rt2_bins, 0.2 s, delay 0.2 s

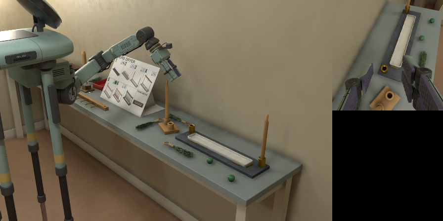R 683 -296 319, 23 -64 -73, -95 -31 -3, 46. Base. Camera -545 -1575 892, 62 68 -40, 74 -67 1

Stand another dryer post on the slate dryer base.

0 128 128 128 128 128 128 158 128 151 128
